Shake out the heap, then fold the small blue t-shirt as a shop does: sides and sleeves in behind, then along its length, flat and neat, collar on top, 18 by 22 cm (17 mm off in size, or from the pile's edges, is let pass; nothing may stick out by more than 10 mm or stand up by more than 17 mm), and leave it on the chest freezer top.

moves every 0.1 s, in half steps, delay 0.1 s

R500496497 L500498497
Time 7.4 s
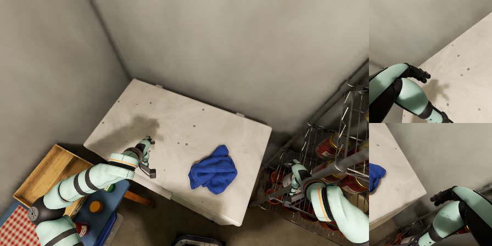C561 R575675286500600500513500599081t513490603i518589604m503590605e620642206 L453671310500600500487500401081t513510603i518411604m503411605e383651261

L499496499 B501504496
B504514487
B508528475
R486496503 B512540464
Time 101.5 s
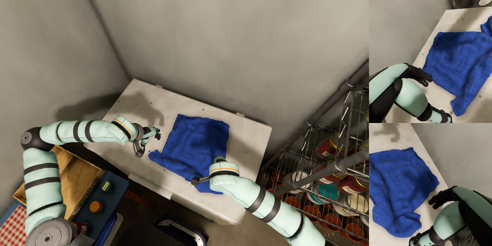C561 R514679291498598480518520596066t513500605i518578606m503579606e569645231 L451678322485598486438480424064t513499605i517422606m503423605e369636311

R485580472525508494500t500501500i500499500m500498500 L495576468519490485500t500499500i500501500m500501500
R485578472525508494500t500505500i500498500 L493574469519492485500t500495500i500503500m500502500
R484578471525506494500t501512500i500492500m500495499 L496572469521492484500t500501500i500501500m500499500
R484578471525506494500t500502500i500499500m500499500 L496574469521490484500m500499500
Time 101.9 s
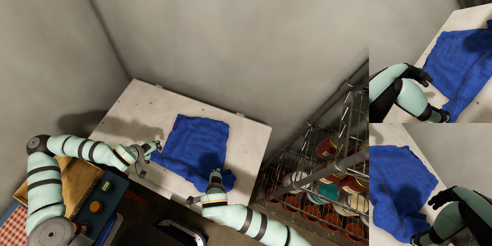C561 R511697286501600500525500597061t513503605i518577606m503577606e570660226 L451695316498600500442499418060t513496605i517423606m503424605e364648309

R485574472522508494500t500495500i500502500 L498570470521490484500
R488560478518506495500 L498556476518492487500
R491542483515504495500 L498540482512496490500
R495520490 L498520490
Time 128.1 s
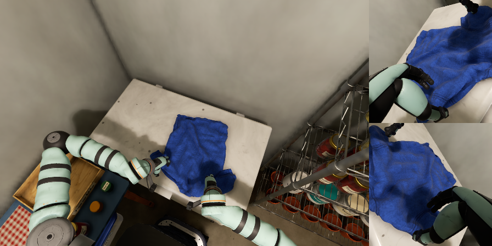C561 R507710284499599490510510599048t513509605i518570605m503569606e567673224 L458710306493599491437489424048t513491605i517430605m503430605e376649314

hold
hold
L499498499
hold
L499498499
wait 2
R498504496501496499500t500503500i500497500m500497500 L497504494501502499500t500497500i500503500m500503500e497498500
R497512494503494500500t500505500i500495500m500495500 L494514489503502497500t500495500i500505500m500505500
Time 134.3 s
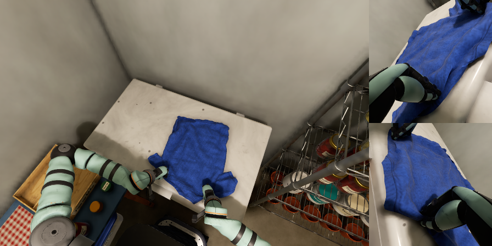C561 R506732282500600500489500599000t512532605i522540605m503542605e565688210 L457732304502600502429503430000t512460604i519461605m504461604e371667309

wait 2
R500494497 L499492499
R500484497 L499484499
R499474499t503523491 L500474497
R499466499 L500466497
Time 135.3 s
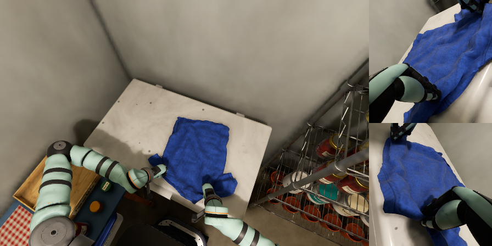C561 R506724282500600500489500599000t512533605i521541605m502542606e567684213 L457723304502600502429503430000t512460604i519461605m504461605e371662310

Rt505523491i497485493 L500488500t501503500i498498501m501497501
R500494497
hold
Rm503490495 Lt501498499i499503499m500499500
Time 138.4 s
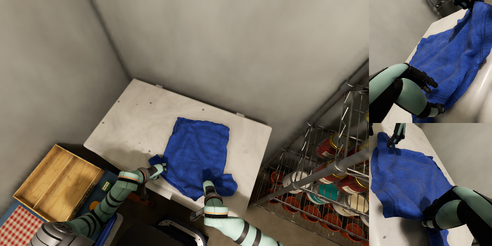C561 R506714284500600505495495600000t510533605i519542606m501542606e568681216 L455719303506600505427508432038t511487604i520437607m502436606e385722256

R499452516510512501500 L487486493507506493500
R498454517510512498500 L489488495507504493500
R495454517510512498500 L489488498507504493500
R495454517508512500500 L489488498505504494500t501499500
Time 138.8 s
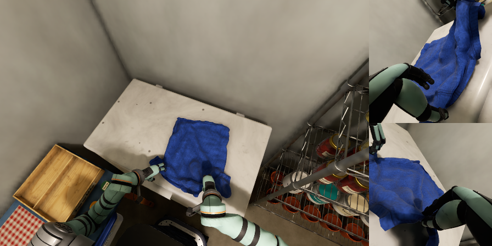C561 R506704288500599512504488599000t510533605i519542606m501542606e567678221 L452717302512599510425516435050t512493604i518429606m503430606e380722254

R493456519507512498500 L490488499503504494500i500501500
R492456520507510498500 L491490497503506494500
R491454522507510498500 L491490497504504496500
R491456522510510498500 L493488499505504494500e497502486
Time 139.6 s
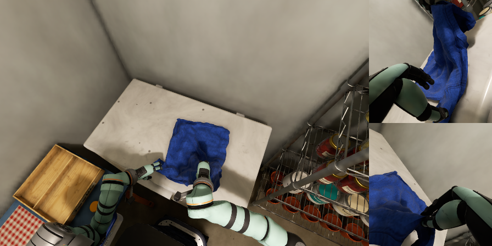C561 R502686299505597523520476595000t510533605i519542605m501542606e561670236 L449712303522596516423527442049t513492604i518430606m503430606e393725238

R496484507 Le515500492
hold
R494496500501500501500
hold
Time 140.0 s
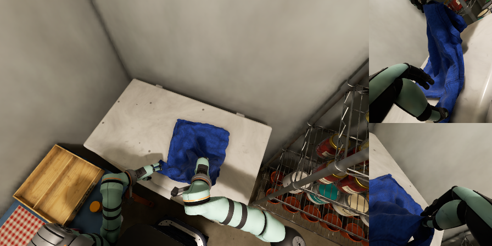C561 R501683301506597525522474594000t510533605i519542605m501542606e559668239 L449713303522596516423528443049t513492604i518430606m503430606e401725233

hold
L500496497
hold
hold
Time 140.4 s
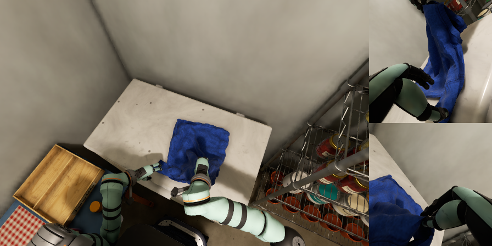C561 R501683301505597526523474594000t510533605i519542605m501542606e559668239 L449713302522596516423528443049t513492604i518430606m503430606e401725233

R499496499
R499484507500504500500 L496496502497500503500e495500514
R499470516500510500500 L493492504496498504500e491500527
R498456528500514500500 L490488507493496507500e494502538
R497444538500518500500 L488486510493494510500e500500547
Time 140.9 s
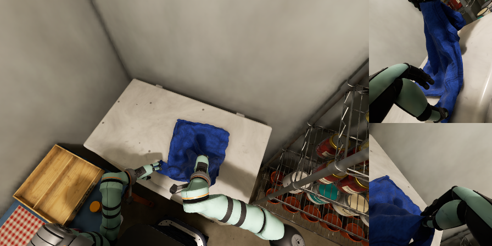C561 R501680303506597525526474593000t510533605i519542605m501542606e558666241 L448712303521597515423525442049t513492604i518430606m503430606e400725236

R497440541500520500500 L488482513493492510500e504498554
R500440541501520499500 L489478514492492512500e506496558
R500440541501518499500 L489478514490494510500e507492559
R498440542500518500500 L491476516490494510500e507488559
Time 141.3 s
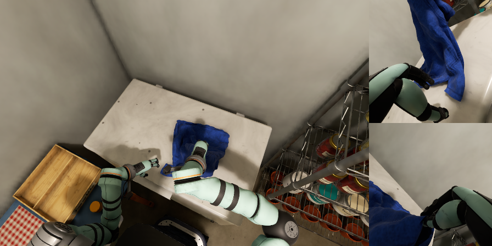C561 R501668312510597524539474588000t510533605i519542605m501542606e552655250 L446709306512599509424515437049t513492604i518430606m503430606e400724247

R498444542500518500500 L491474516492492509500e499486565
R498444542501520499500 L492472517492490506500e482484571
R499444545503520500500 L493472519489488503500e467478579
R499444545503518500500 L493468519487486502500e450468585
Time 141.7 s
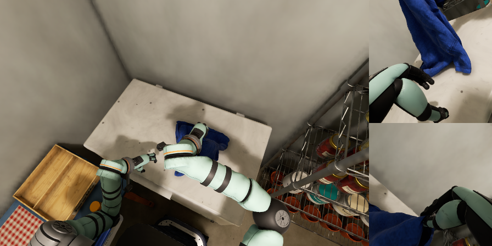C561 R501656322514597521552475582000t510533605i519542605m501542606e543643256 L444704310506600503427506431049t513492604i518430606m503430606e399722261

R499446545501518499500 L493466519486486500500e439456591
R500446547501518499500 L495464520484486499500e435444590
R500446547503518500500 L495460523486486498500e437434584
R500448547503518500500 L496458521487486499500e447430574
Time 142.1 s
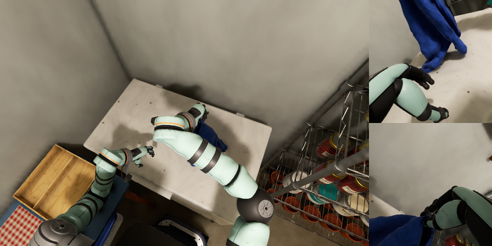C561 R501644333517597519563475574000t510533605i519542605m501542606e531634261 L442698314505600493435498424049t513492604i518430606m503430606e385712280

R501460537501516499500 L498464514489490500500e462442555
R502470524501510499500 L499474510493494499500e478460535
R502482510503504500500 L502484504496496499500e491482516
hold
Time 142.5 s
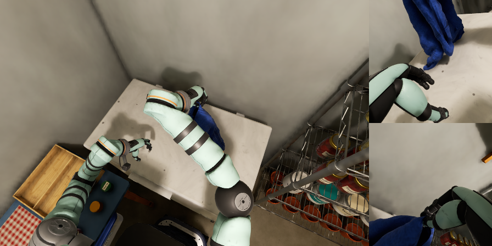C561 R500636342519597517571475566000t510533605i519542605m501542606e518627264 L441691319506599485441491419049t513492604i518430606m503430606e376698293

hold
hold
hold
hold
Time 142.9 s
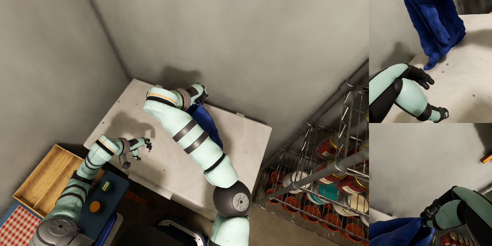C561 R500635343519597518571474565000t510533605i519542605m501542606e518626264 L441690319506599484442491419049t513492604i518430606m503430606e375698294

hold
L501496496
hold
hold
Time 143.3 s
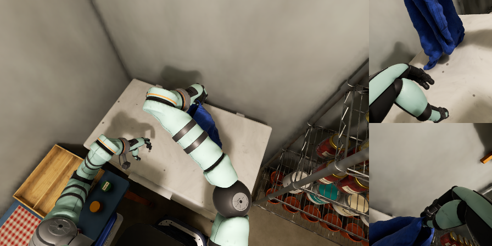C561 R500635343519597518571474565000t510533605i519542605m501542606e518627264 L441690319506599484442491419049t513492604i518430606m503430606e375698294

hold
hold
Le490490505
Le461464515
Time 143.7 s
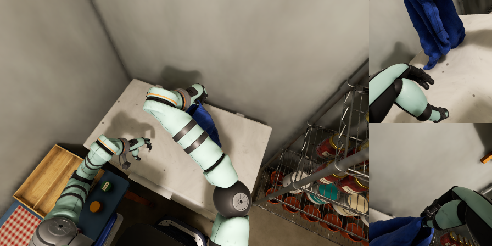C561 R500635343519597518571474565000t510533605i519542605m501542606e518627264 L441690319506599484442491419049t513492604i518430606m503430606e375698294

Le441440522
Le438426522
Le443418520
Le448412517
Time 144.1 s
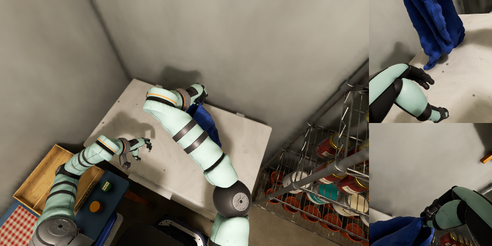C561 R500635343519597518571474565000t510533605i519542605m501542606e518627264 L441690319506599484442491419049t513492604i518430606m503430606e364686298

Le455408513
Le462408508
Le479438505
hold
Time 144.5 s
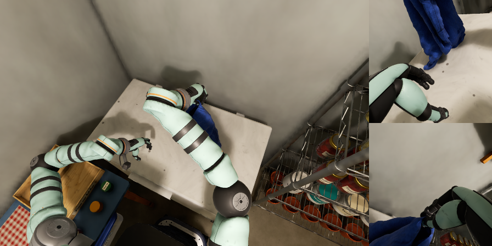C561 R500635343519597518571474565000t510533605i519542605m501542606e518627264 L441690319506599485442491419049t513492604i518430606m503430606e354665300

hold
hold
hold
hold
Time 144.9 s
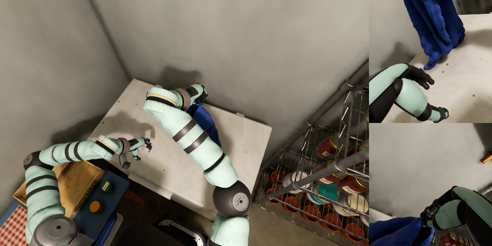C561 R500635343519597518571474565000t510533605i519542605m501542606e518627264 L441690319506599484442491419049t513492604i518430606m503430606e353662301

hold
hold
hold
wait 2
L507492498501496496500t500502500i500498500m501498500
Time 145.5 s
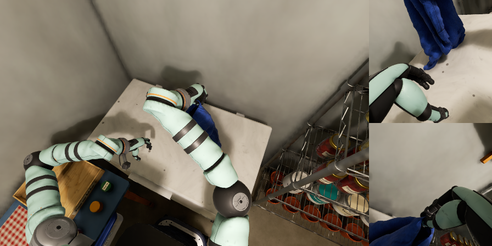C561 R500635343519597518571474565000t510533605i519542605m501542606e518627264 L441690319506599484442491419049t513492604i518430606m503430606e353662301

L516488501501494487500
L524482501502490480500
L530480503501488476500
L533478503502488474500
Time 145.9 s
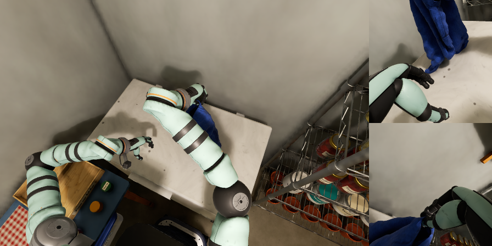C561 R500635343519597518571474565000t510533605i519542605m501542606e518627264 L445688319516598486445497416052t513493604i518428606m504428606e353664300

L533478503502486474500
L533480503501486473500
L533480503501486473500
L533478503502486474500
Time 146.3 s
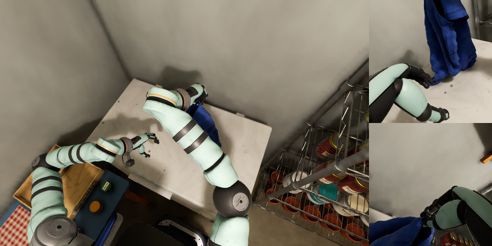C561 R500635343519597518571474565000t510533605i519542605m501542606e518627264 L452684321536593489454507411053t513493604i518428606m504428606e355670300

L533480503502486474500
L533480503502486474500
L533480500502488474500
L527482501502490477500
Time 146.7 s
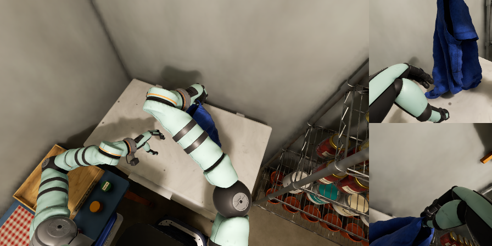C561 R500635343519597518571474565000t510533605i519542605m501542606e518627264 L460680323554584495466516407053t513494604i518428606m504428606e360677301

L518488501501492484500
L510492498501496493500
hold
hold
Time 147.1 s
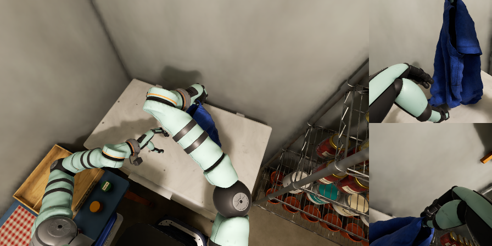C561 R500635343519597518571474565000t510533605i519542605m501542606e518627264 L464677324564577499474521406053t513494604i518428606m504428606e364682300

hold
L506498497499494499500t500498500m500501500
L511498497497486497500t500493500i499504500m500502500
L518498495496480496500t500497500i500502500
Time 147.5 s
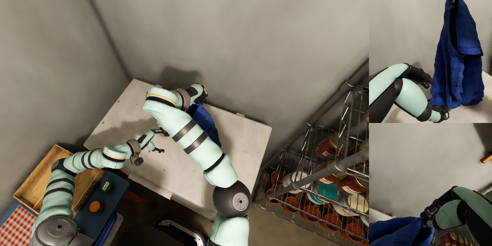C561 R500635343519597518571474565000t510533605i519542605m501542606e518627264 L465677324564576501477520405052t513493604i518428606m504428606e364682300

L523498496494476495500t500495500i500503500m500502500
L523498496493472493500t500501500i500500499
L524496498494472492500i500500499
L523496499494472492500i500499500
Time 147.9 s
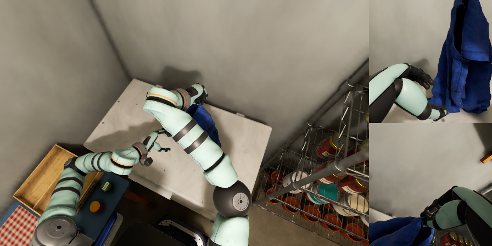C561 R500635343519597518571474565000t510533605i519542605m501542606e518627264 L470678324567573510497516401045t513489604i518431605m504430606e374686302

L523498499493472493500
L524498501493472493500t500501500
L526496502493472493500
L526496502493472493500e574534477
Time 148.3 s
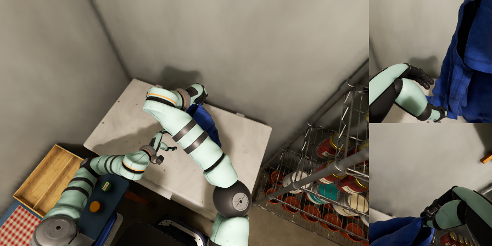C561 R500635343519597518571474565000t510533605i519542605m501542606e518627264 L475677326568570520519510402047t512490604i518430605m504430606e387691303

L526496502496472493500e581544464
L526498502496472493500e582542456
L526500502493472493500e579534457
R501496496 L524498504494476495500e561516470
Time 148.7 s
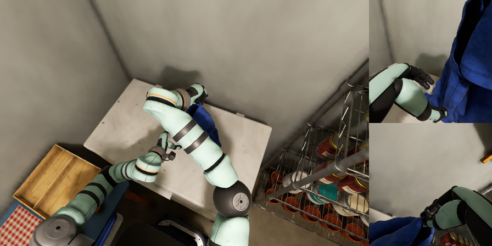C561 R500635343519597518571474565000t510533605i519542605m501542606e518627264 L480677328567568531540503408047t512491604i518430605m504430606e404699296

L524500504497482497500e542502485
L523508508500490497500e522500491
L524516509e507502496
L524524512500500500500e499498504
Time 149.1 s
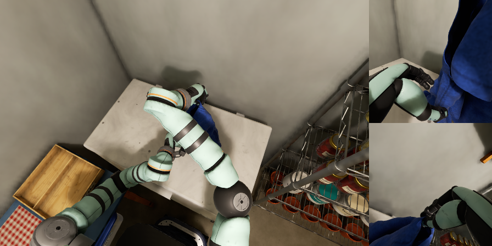C561 R501635343519597518571474565000t510533605i519542605m501542606e518627264 L486679330564567537550500413047t512491604i518430605m504430606e415701291

L524528512e496498504
L519522509e499502499
L513514504e500502497
L507506501e499500499
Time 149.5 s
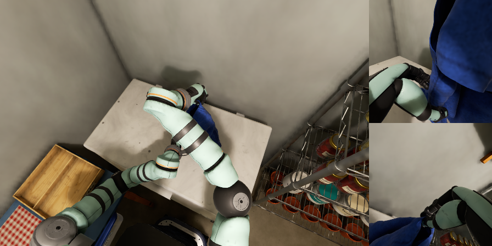C561 R500635343519597518571474565000t510533605i519542605m501542606e518627264 L490685333564567537550500413047t512491604i518430605m504430606e416702290

Le499500501
hold
hold
hold
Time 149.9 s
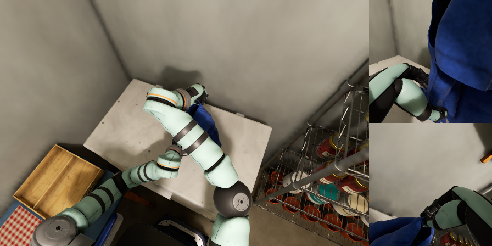C561 R500635343519597518571474565000t510533605i519542605m501542606e518627264 L491686333564567537549500413047t512491604i518430605m504430606e416702290

hold
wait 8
L503498500t500495500i500505500m500505500
L507498501
L507498501t500495500i500505500m500505500
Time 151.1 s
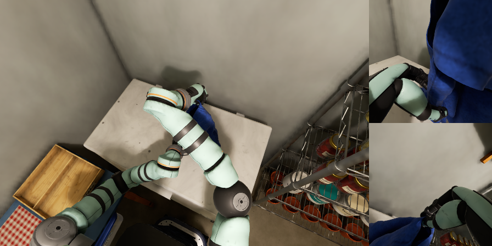C561 R500635343519597518571474565000t510533605i519542605m501542606e518627264 L491686333564567537550500413043t513488604i518433605m504433606e416702290

L507496501t500496500i500505500m500506500
L504496501t500496500i500505500m500506500
Lt500496500i500505500m500506500
Lt500496500i500505500m500506500
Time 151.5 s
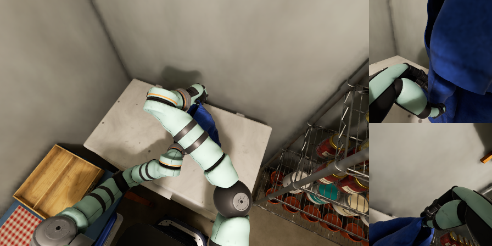C561 R501635343519597518571474565000t510533605i519542605m501542606e518627264 L493686334564567537550500413031t513483605i518439605m504440606e417701291

Lt500496500i500505500m500506500
Lt500496500i500505500m500506500
Lt500495500i500505500m500506500
Lt500495500i500505500m500506500
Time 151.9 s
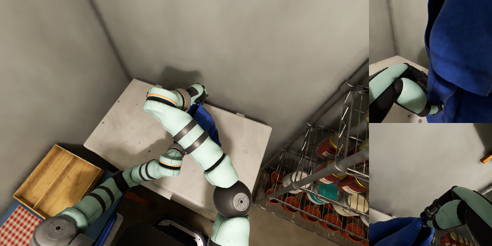C561 R500635343519597518571474565000t510533605i519542605m501542606e518627264 L493686334565567537549500413020t513479605i518445605m504447606e417701291

Lt500495500i500505500m500506500
Lt500495500i500505500m500506500
Lt500495500i500506500m500506499
Lt500495500i500506500m500506499
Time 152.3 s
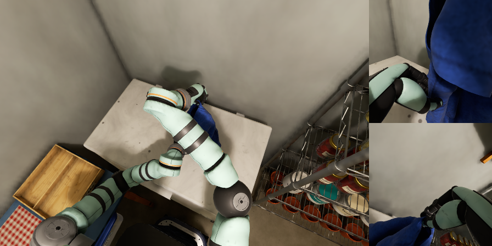C561 R500635343519597518571474565000t510533605i519542605m501542606e518627264 L493686334564567537549500413008t513473605i518451606m504455606e416701291

Lt500495500i500506500m500506500
Lt500494500i500506499
Lt499494499i500507498m500504499
Lt499492499
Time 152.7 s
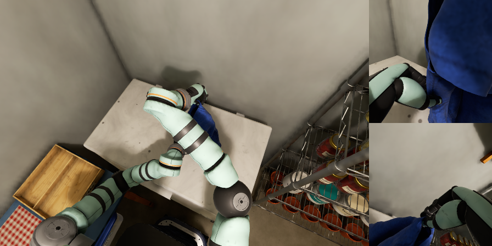C561 R500635343519597518571474565000t510533605i519542605m501542606e518627264 L493686334564567537549500413000t513470606i518456606m504459606e416701291

Lt500492497i499505498m500504498
Lt501484495i498509497m500506497
Lt502477491i498514494m501509495
Lt503477490i498515493
